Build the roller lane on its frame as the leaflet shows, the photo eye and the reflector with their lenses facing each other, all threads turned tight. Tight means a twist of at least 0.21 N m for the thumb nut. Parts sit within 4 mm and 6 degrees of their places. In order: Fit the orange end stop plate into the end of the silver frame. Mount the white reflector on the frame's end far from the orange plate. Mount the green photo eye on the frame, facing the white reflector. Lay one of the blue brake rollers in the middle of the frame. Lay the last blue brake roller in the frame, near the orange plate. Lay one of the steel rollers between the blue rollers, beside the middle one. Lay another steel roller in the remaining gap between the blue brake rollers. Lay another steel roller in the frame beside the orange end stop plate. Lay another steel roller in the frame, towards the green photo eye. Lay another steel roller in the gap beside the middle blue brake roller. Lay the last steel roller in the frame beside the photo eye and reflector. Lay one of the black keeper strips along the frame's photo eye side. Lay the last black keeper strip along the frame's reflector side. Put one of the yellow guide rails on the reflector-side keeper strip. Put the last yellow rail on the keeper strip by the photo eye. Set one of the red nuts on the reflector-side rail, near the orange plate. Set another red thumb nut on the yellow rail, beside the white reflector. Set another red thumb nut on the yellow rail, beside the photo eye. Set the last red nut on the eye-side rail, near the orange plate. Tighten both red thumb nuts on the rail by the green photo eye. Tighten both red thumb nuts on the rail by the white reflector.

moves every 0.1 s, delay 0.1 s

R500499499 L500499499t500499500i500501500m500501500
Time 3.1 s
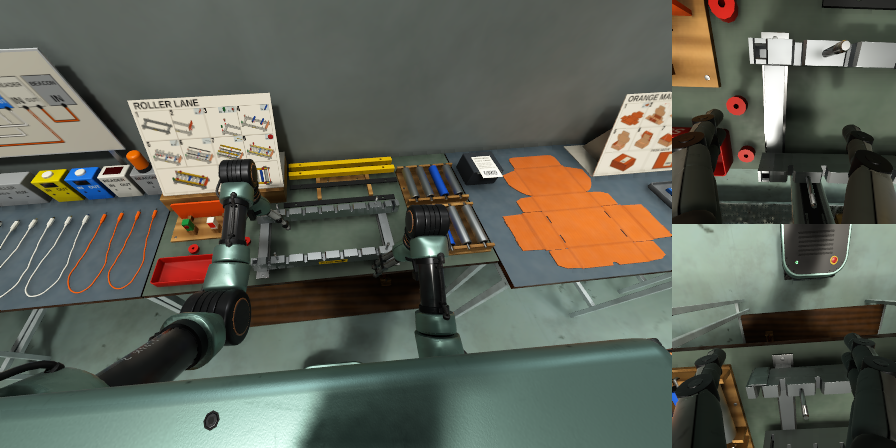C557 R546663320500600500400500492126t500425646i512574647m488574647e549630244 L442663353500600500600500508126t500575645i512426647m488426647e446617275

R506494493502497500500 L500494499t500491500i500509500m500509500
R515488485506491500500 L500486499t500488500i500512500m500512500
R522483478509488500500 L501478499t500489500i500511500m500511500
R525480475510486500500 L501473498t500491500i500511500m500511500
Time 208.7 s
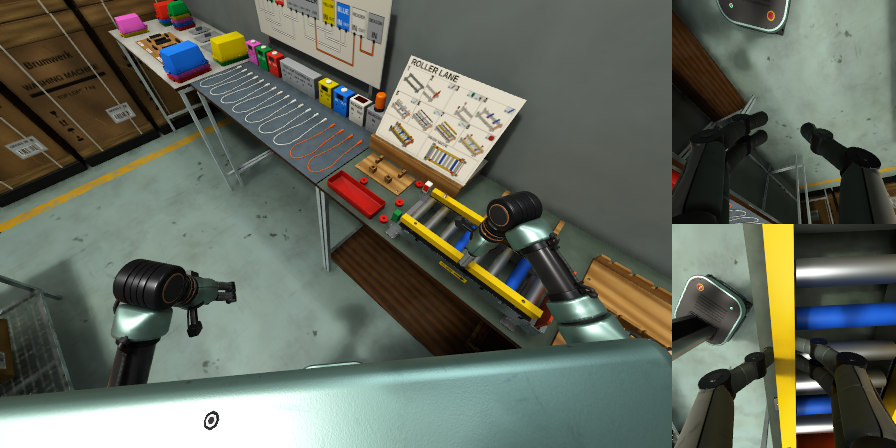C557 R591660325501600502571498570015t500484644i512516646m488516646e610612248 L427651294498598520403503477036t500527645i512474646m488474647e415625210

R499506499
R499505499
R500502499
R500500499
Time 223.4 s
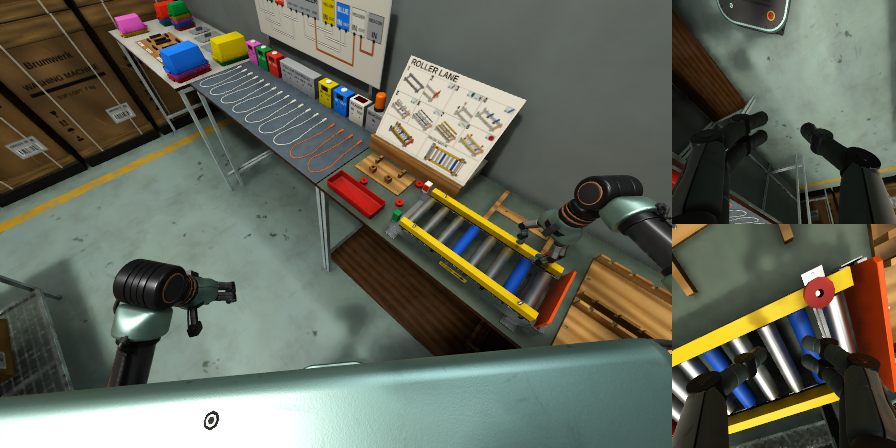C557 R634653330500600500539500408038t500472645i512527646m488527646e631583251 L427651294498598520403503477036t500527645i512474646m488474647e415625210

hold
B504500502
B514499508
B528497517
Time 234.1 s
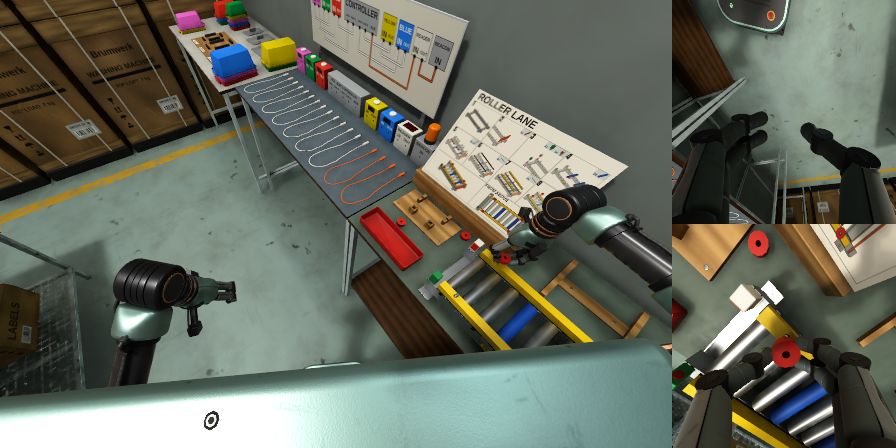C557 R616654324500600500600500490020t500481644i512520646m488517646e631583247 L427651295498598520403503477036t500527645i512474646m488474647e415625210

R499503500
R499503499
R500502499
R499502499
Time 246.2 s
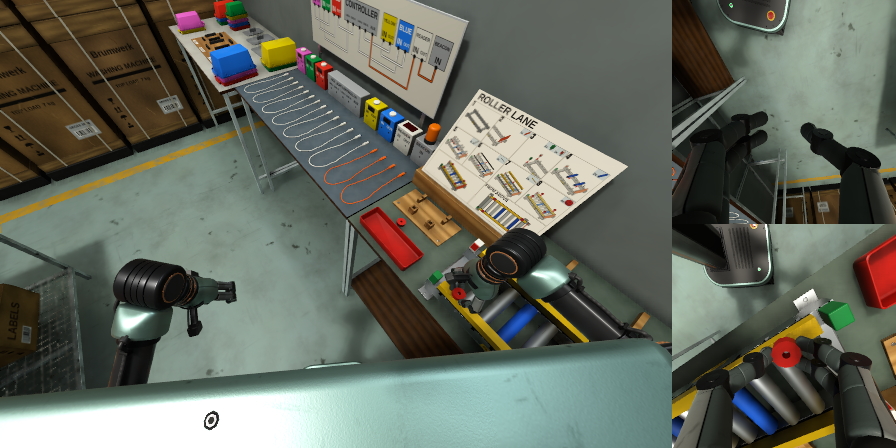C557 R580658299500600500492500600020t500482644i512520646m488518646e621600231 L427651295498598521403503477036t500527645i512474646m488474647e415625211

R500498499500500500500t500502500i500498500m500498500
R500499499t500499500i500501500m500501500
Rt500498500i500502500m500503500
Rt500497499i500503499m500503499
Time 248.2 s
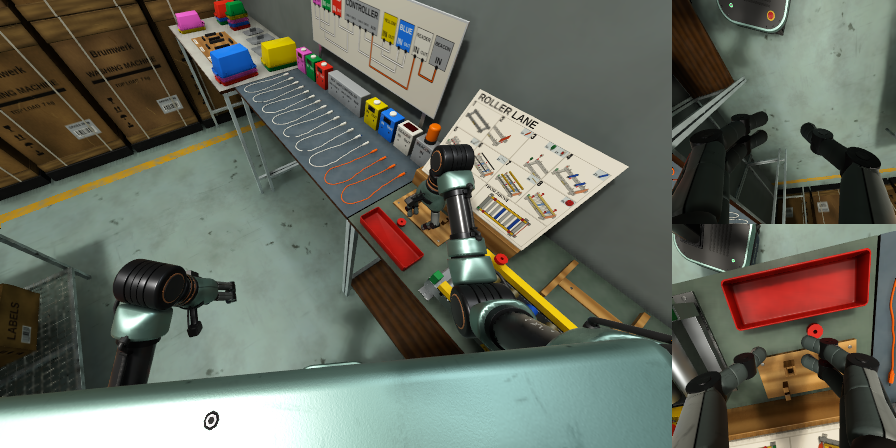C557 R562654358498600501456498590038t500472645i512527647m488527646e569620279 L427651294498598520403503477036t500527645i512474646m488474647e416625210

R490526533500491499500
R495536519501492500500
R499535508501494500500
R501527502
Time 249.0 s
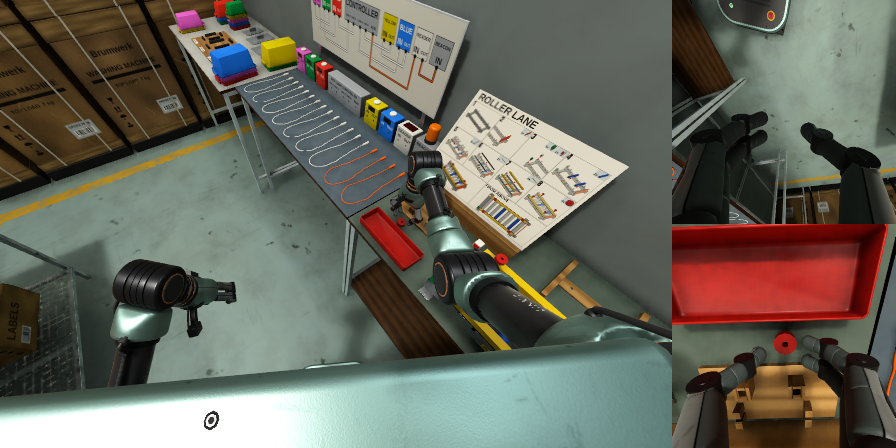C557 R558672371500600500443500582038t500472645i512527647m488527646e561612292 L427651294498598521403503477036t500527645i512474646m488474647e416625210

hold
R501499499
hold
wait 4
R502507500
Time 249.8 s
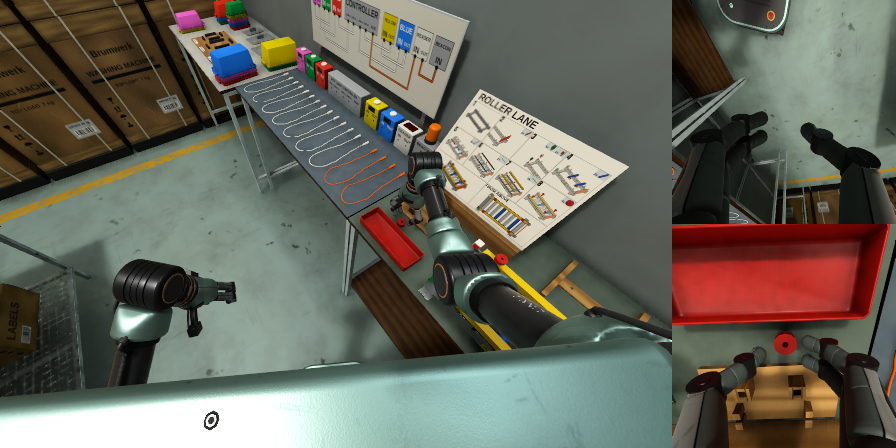C557 R558673371500600500443500582038t500472645i512527647m488527646e561612291 L427651294498598520403503477036t500527645i512474646m488474647e416625210

R503516500
R503519500
R501517500
R500510499
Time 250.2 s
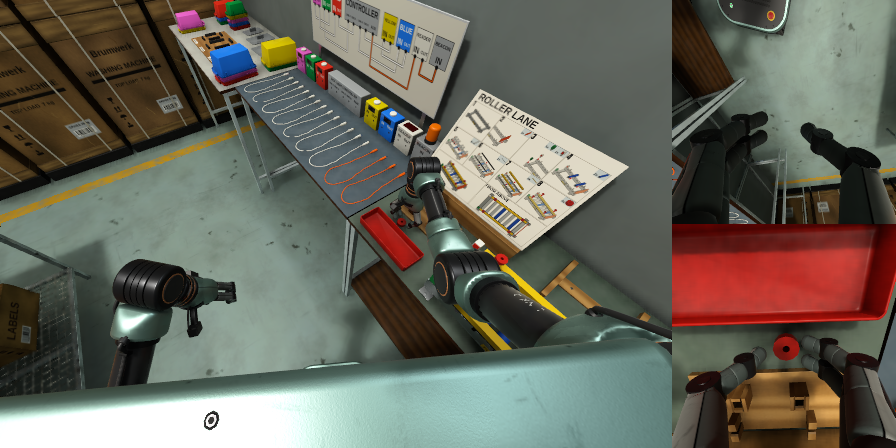C557 R559678371500600500443500582038t500472645i512527647m488527646e561612292 L427651294498598521403503477036t500527645i512474646m488474647e416625210

R500502499
hold
hold
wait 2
R501499499
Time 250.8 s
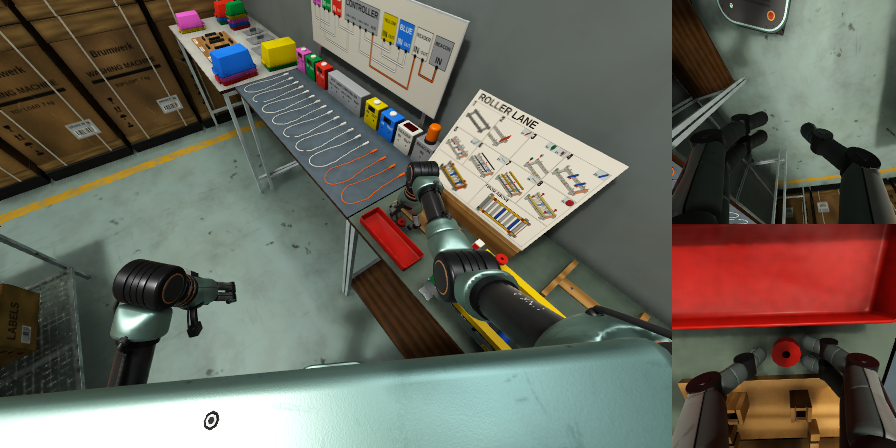C557 R559681372500600500443500582038t500472645i512527647m488527646e561611292 L427651294498598520403503477036t500527645i512474646m488474647e416625210

hold
R501499499
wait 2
Rt500503500i500496500m500497500
Rt500504501i500495500m500496501
Ri500495500
Rt500504500i500495500m500496500
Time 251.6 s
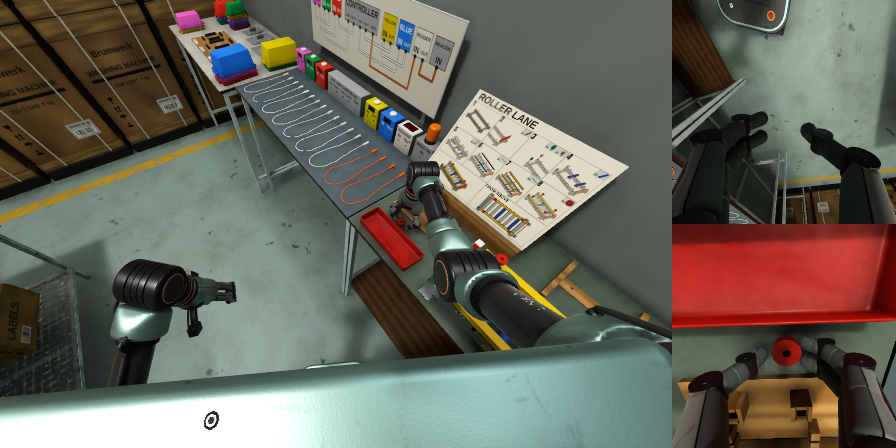C557 R559681372500600500443500582033t500474646i512524647m488524647e561611292 L427651294498598520403503477036t500527645i512474646m488474647e416625210

Rt500506500i500495500m500494500
Rt500506500i500495500m500494500
Rt500501500i500499500m500495500
Rm500494500
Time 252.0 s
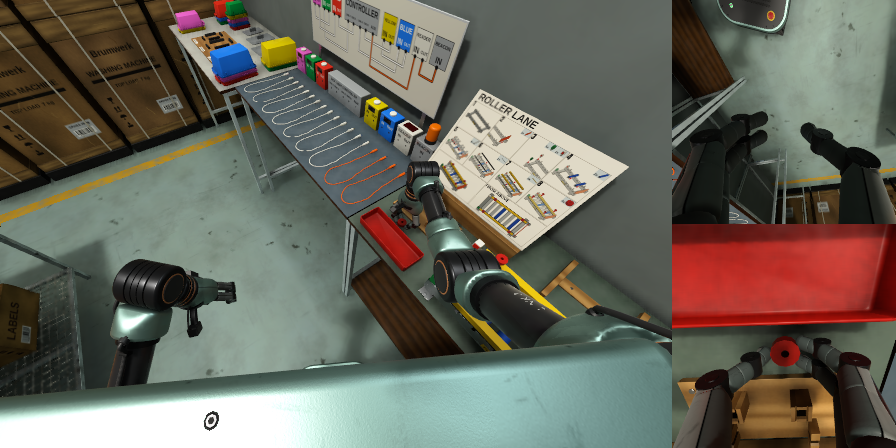C557 R559681372500600500443500582025t500478646i512521647m488519647e561611292 L427651294498598521403503477036t500527645i512474646m488474647e416625210

Rt500514494i500489496m500490496
Rt500528488i500480492m500482493
R500497499t500528487i500479491m500484492
R500484499t500525488i500479492m500484493
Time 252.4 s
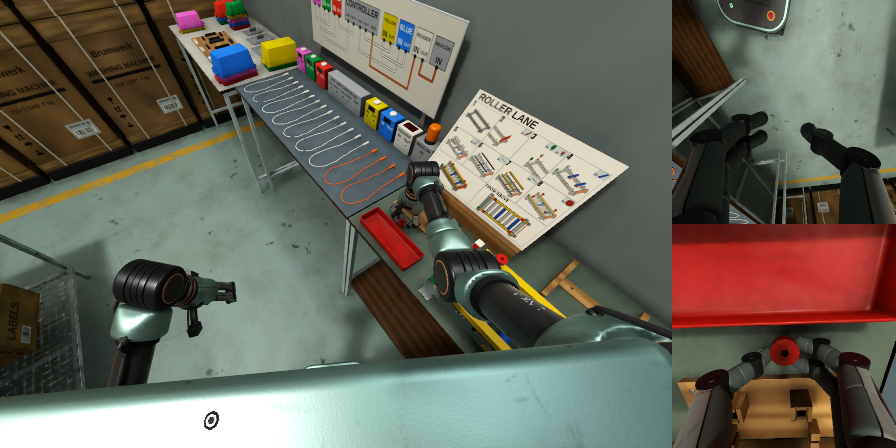C557 R559681372500600500443500582020t500481645i512520647m488516646e561611292 L427651294498598520403503477036t500527645i512474646m488474647e416625210

R500469499t500524489
R501458499
R500453498t500526488i500477491m500483493
R500451499t500529485i500474489m500480491
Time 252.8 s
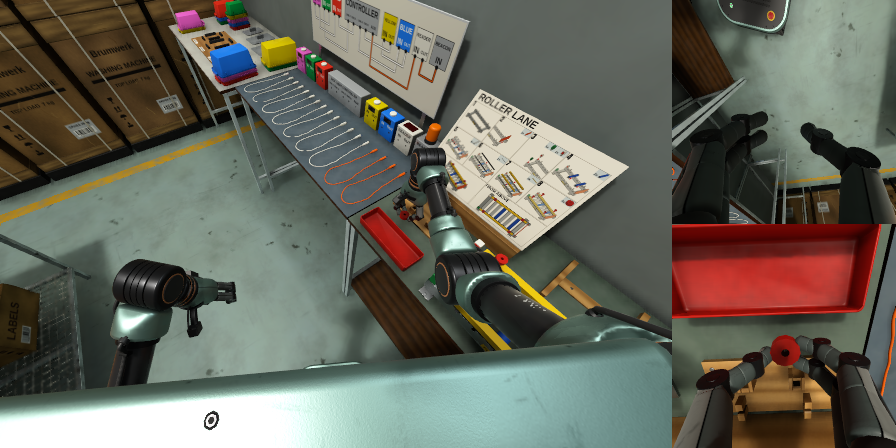C557 R559667372500600501443499582020t500481645i512520647m488516646e562612292 L427651294498598520403503477036t500527645i512474646m488474647e416625210

R500453499t500531483i500472487m500478489
R500470499t500533482i500471487m500476489
R500489499
Rt500530484i500472488m500479490
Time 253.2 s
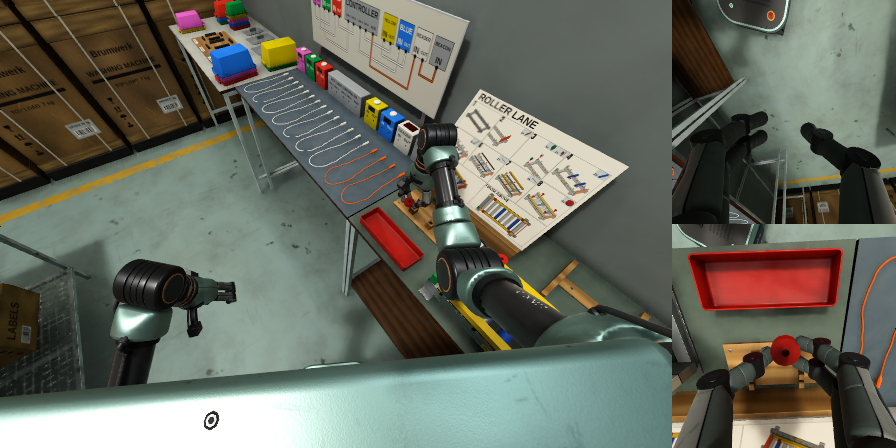C557 R559652372500600501443499582019t500482645i512520647m488515646e562611293 L427651294498598520403503477036t500527645i512474646m488474647e416625210

Rt500525488i500477490m500483493
Rt500523489i500478491m500484493 B500500499
B496500492
B489500480
B482501465
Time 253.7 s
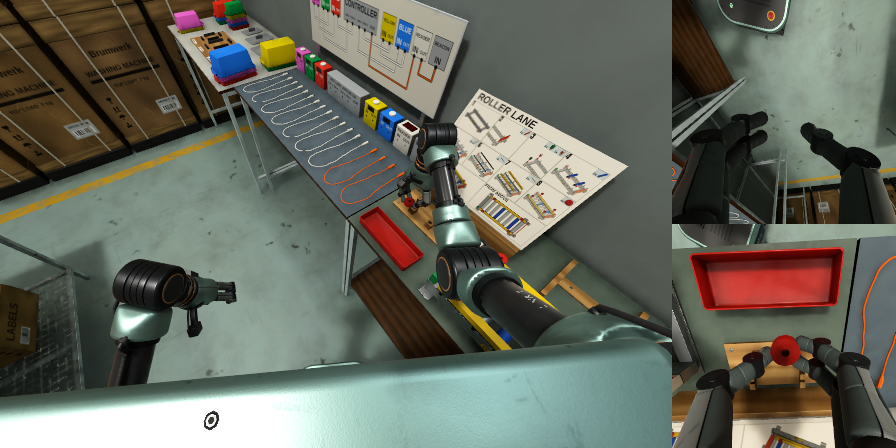C557 R559652371500600500443500582019t500481645i512520647m488516646e562610293 L427651294498598520403503477036t500527645i512474646m488474647e416625209

B475502451
B470502440
B464502431
B463502428
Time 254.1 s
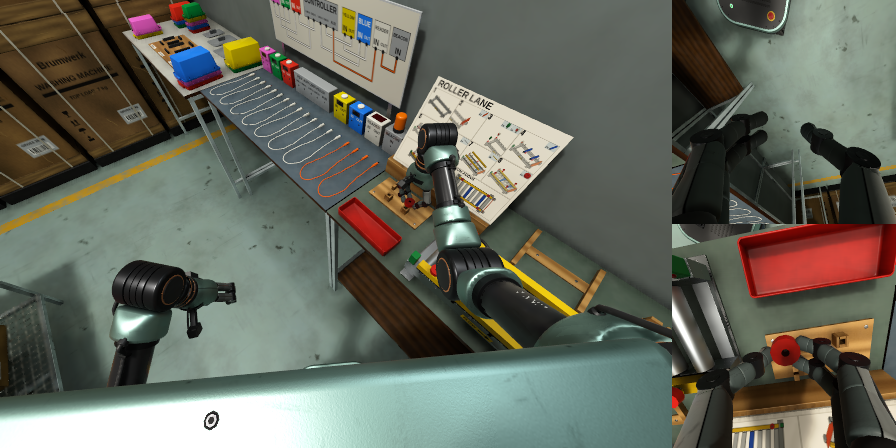C557 R559652371500600500443500582019t500481645i512520647m488516646e562610292 L427651293498598520403503477036t500527645i512474646m488474647e416624208

B462503426
B464503428
B467503433
B471502441
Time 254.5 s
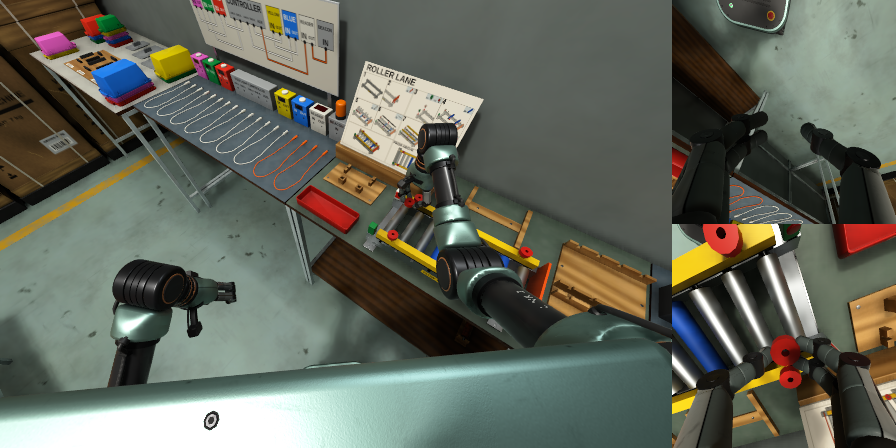C557 R559652372500600500443500582019t500481645i512520647m488516646e562610294 L426651294498598521403503477036t500527645i512474646m488474647e415625210

B475502451
B483501466
B490500480
hold
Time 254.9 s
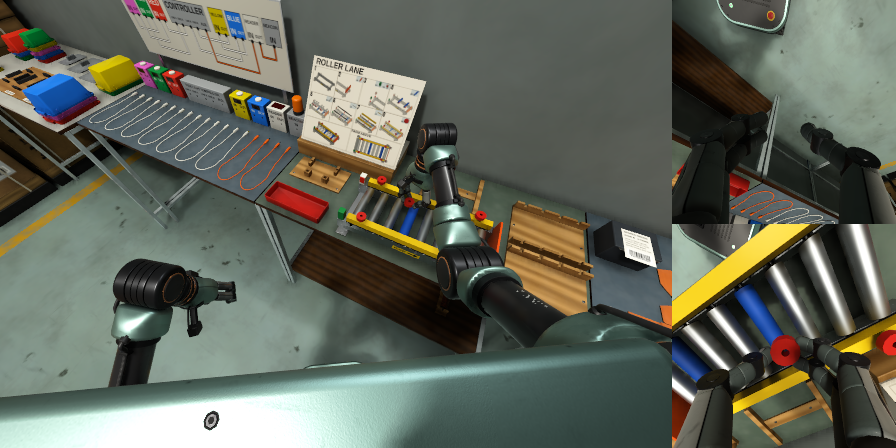C556 R559652372500600500443499582019t500481645i512520647m488516646e562610295 L427651295498598521403503477036t500527645i512474646m488474647e415625211

hold
hold
hold
hold
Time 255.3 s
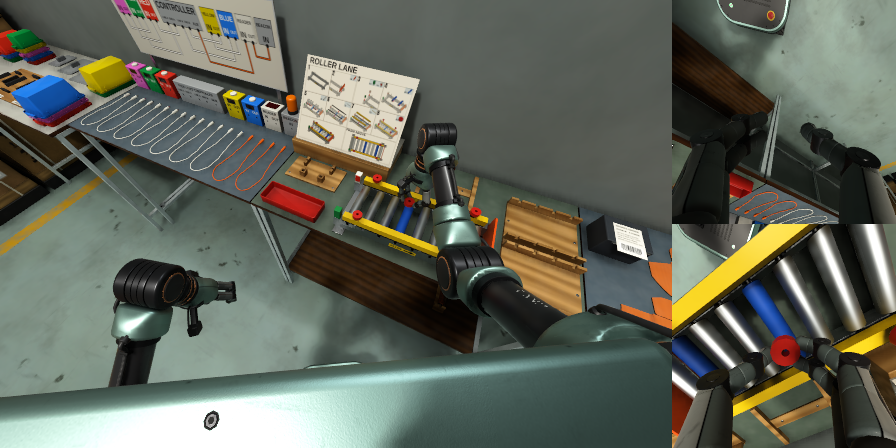C557 R559652372500600500443500582019t500481645i512520647m488516646e562610293 L427651294498598520403503477036t500527645i512474646m488474647e416625210

hold
hold
hold
hold
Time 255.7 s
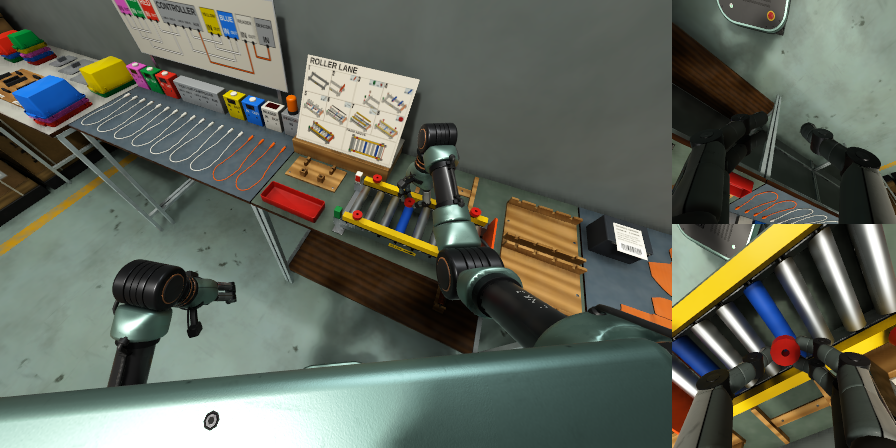C557 R559652372500600500443500582019t500481645i512520647m488516646e562610294 L427651294498598521403503477036t500527645i512474646m488474647e416625210

hold
R512499484500486500500
R524499470500472500500
R531499462500466500500t500525489i500476490m500483493
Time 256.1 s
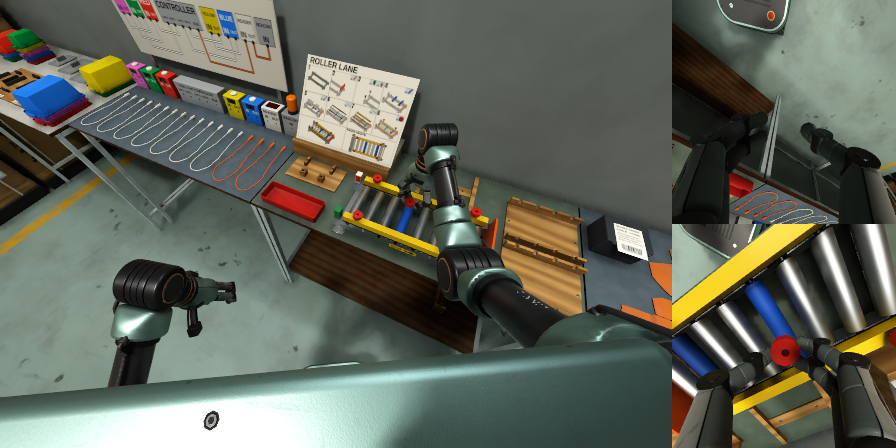C557 R561652369500600500437500578019t500481645i512520647m488516646e564612291 L427651294498598520403503477036t500527645i512474646m488474647e416625209

R532499462500464500500t500528486i500473488m500480491
R532500462500464500500t500531484i500471486m500478490
R531500463499464500500t500532482i500470485m500477489
R529499464499465500500
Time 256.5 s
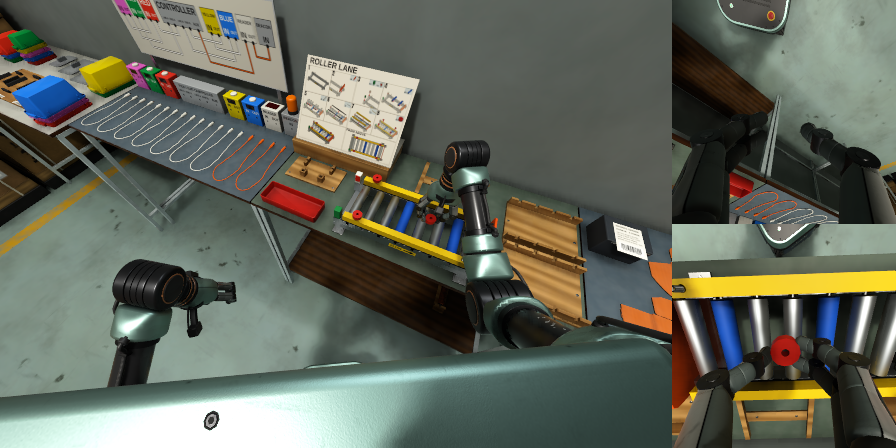C557 R574652354500600501407500536019t500481645i512520647m488516646e578619278 L427651294498598521403503477036t500527645i512474646m488474647e415625210

R529499464500465500500
R527499467500468500500
R524499470499472500500
R520500475499477500500t500530485i500471487m500479491
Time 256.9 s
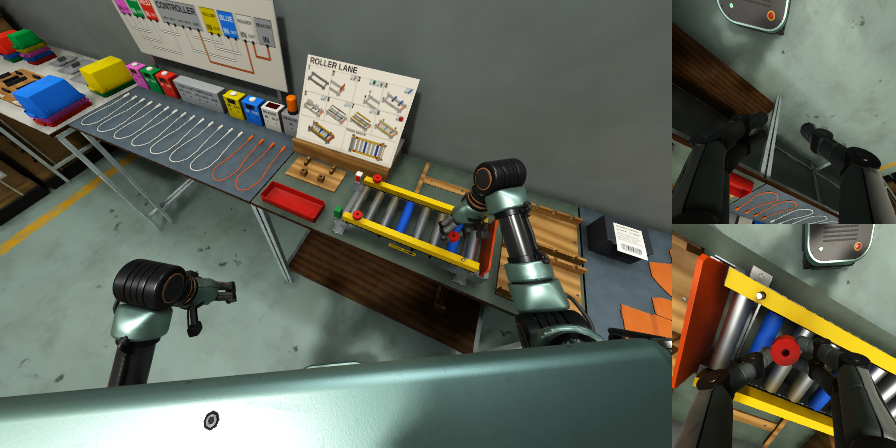C557 R586652339500600501401500486019t500482645i512520646m488515646e597617264 L427651294498598520403503477036t500527645i512474646m488474647e415625210

R515500481500483500500t500524489i500476490m500483493
R509503488500491500500t500522490i500477490m500485494
R505505493
R502504496t500523490
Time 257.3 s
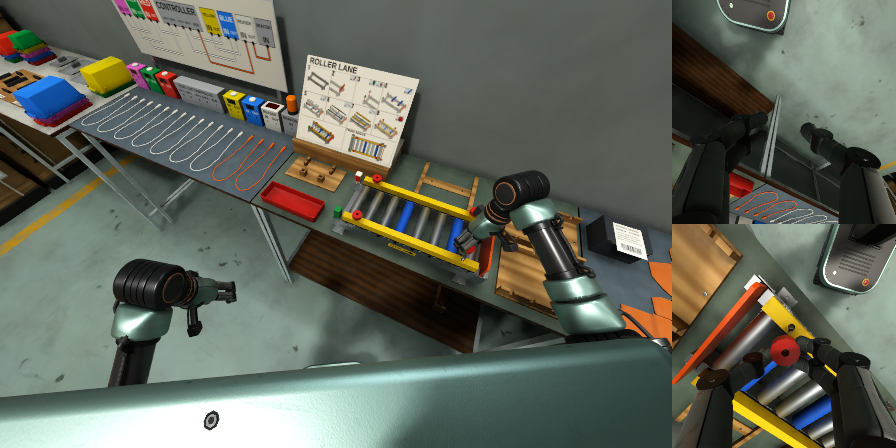C557 R592653332500600501408501461019t500481645i512520646m488515646e609611255 L427651295498598521403503477036t500527645i512474646m488474647e415625210

R500500498500500500500
hold
R500499499
hold
hold
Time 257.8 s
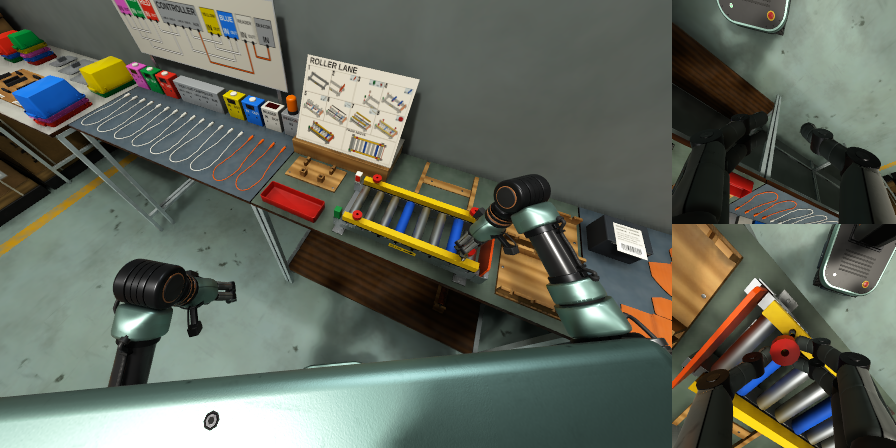C557 R593654331500600500408500461019t500481645i512520646m488515646e610611254 L427651295498598521403503477036t500527645i512474646m488474647e416625210

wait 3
R498499495
R496500492
R496501491
R496501493
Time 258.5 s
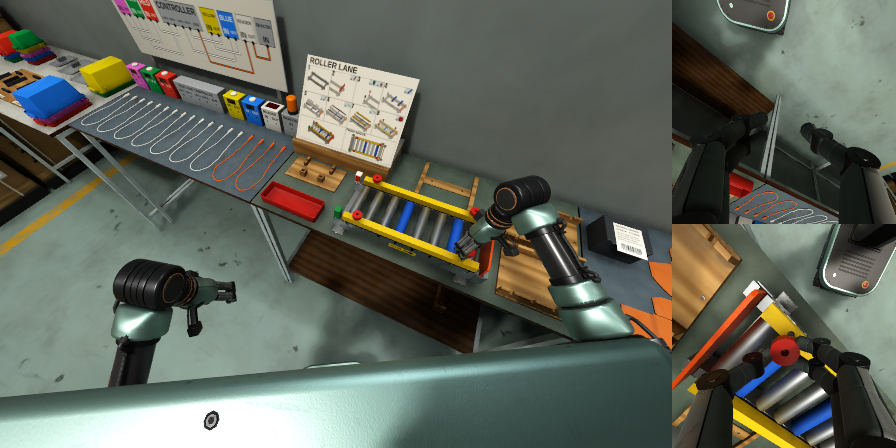C557 R593654329500600500408500461019t500481645i512520646m488515646e610611253 L427651294498598520403503477036t500527645i512474646m488474647e416625210

R497502496
R499503498
R500503499
R500503499
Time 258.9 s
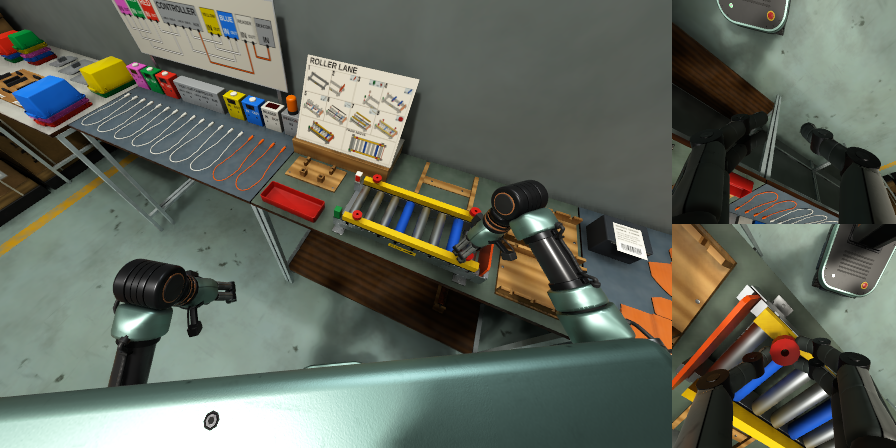C557 R592656328500600500408500461019t500481645i512520646m488515646e610611252 L427651295498598520403503477036t500527645i512474646m488474647e416625210

R500503498
R500504498t500525489i500476490m500484494
R500503499t500523489i500477490m500485494
R499503499
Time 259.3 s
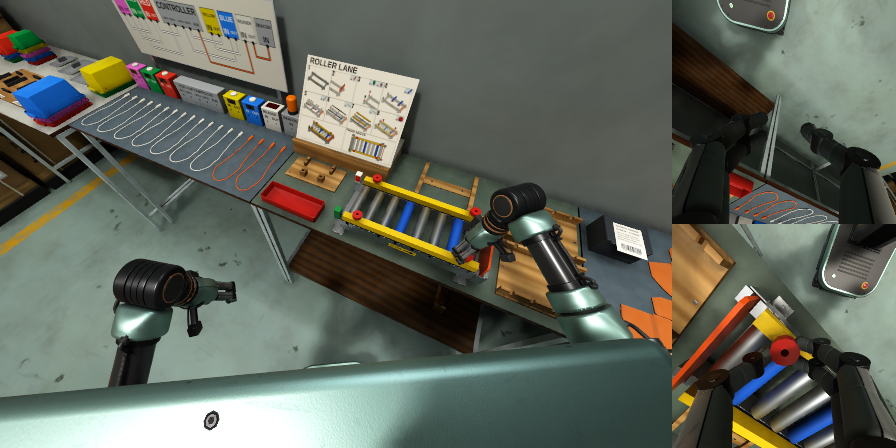C557 R592657328500600500408500461019t500481645i512519646m488515646e610612251 L427651295498598521403503477036t500527645i512474646m488474647e416625210

R499501499
hold
hold
hold
Rt500518493i500483494m500489496 L501499507500485497500m500501500
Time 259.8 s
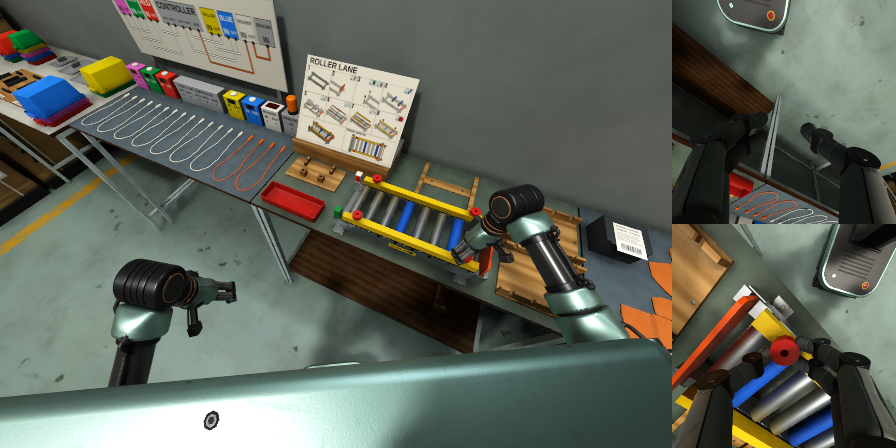C557 R592658328500600500408500461019t500481645i512519646m488515646e609612251 L427651295498598521403503477036t500527645i512474646m488474647e416625210

R499498499t500506498i500494498m500496499 L503499516499471494500t500499500
Rt500499500i500501500m500501500 L504499520499464493500
R500499499t500498500i500502500m500502500 L503499519499465493500
Rt500497500i500503500m500503500 L503499519499464493500
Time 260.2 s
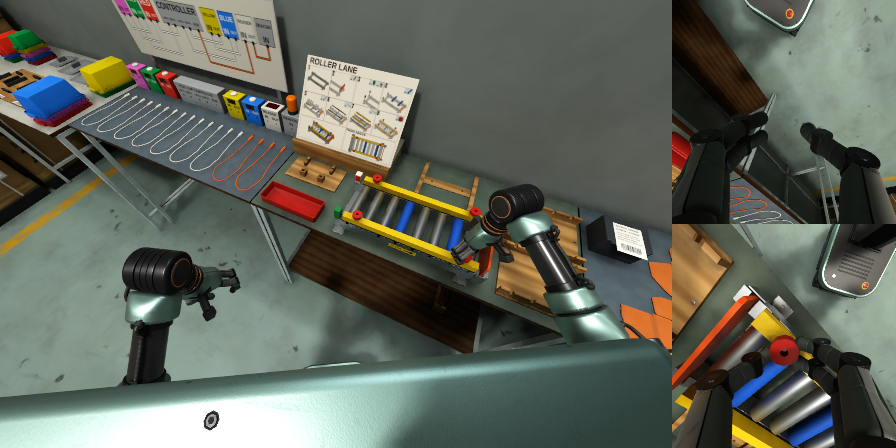C557 R591658328500600500408500461022t500479645i512520646m488516646e609612251 L428651300498598519417509445035t500527645i512474646m488475647e423628218

R499496499500499500500t500496500i500504500m500504500 L503499519499464493500
R496485501500498500500t500495500i500505500m500508500 L503499519501464493500
R490476505500495500500t500497500i500503500 L503499519504465494500
R478481512502489501500i500501500 L503499518503464494500
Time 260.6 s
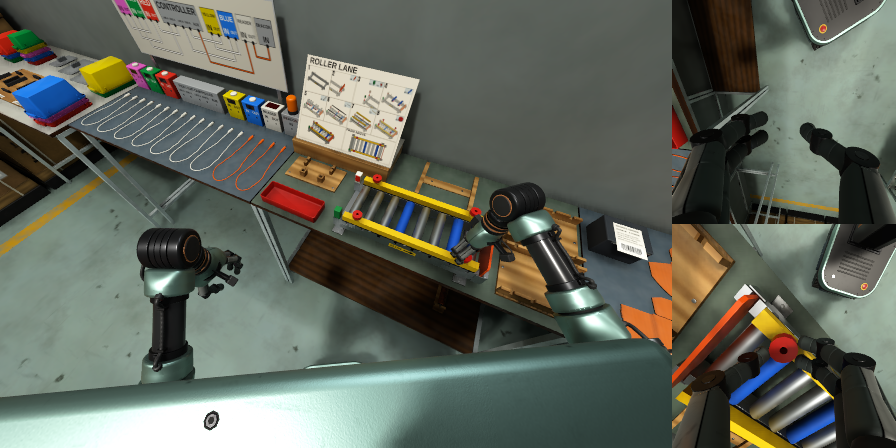C557 R591656328500600500409500460030t500475645i512524646m488521646e609612252 L429651309499599517457515411035t500526645i512474646m488475647e430630228

R467492519503484502500 L503499518500464494500
R461498523505482503500 L503499519499464493500
R459498525506481503500 L503500520499464493500
R460498524504481501500 L502500520500464494500
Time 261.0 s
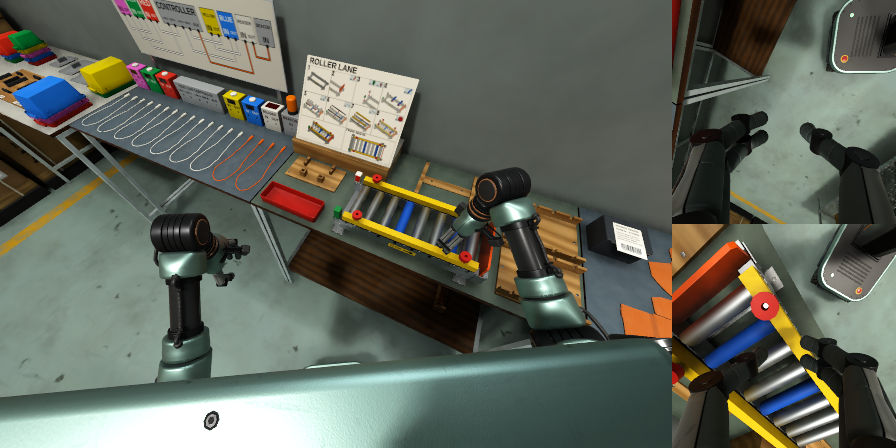C557 R579651335497600504419500442035t500473645i512526646m488525646e596619260 L431651317498598518509518402035t500526645i512474646m488475647e436631237

R461498523502482499500 L503499519500464494500
R460498522501482499500 L503498518499464494500
R460499523501482499500 L504498518499464494500
R461499523502482498500 L503499519499464494500
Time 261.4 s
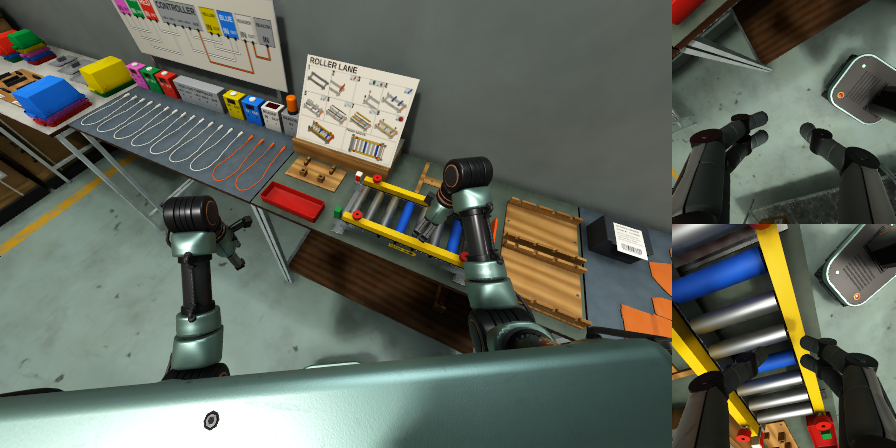C557 R562651346494600506438502422035t500473645i512525646m488526646e574624269 L432651326498599515560513421035t500526645i512474646m488475647e439629246

R461498524501482498500 L503499519499464495500
R462498523499482497500 L504499519499465495500
R461498524497482496500 L504499519499464495500
R460498524496481496500 L504499519499463496500
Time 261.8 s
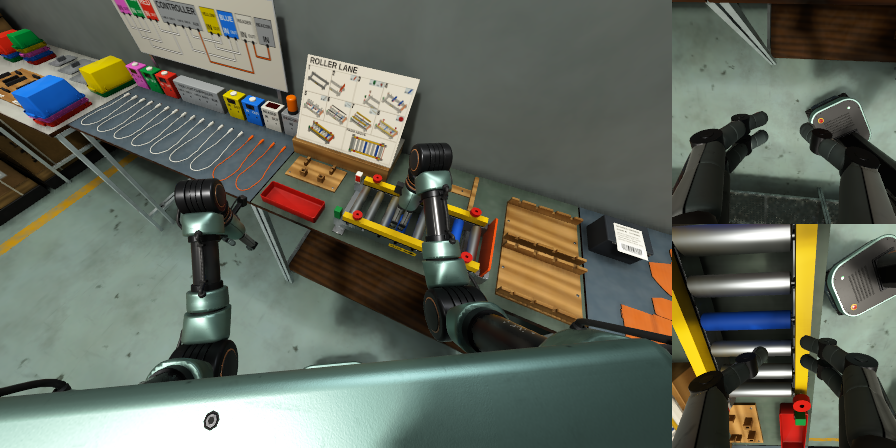C557 R546651356496600505461503408035t500473645i512525646m488526646e554621279 L434651334499599512592506462035t500526645i512474646m488475647e441627255

R460498524497481497500 L504498519499463496500
R462499524499483498500 L504498519497464496500
R464498522500485500500 L504498520495464497500
R478498512500490500500 L504499519496464497500
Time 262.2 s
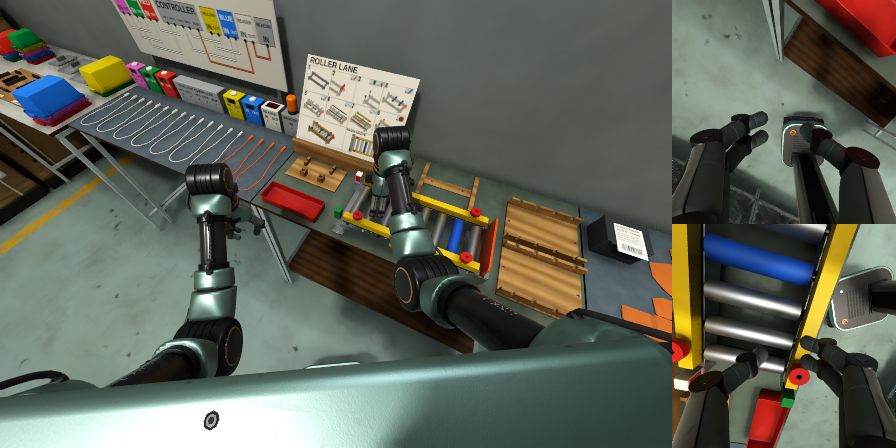C557 R529651367500600499487499401035t500473645i512525646m488526646e540610290 L436651343499600508599499515035t500526645i512474646m488475647e443623264

R492498504 L504499519498463498500
R501499499 L504498518499464499500
R501499498501501501500 L505497518499464499500
L504498519499463499500
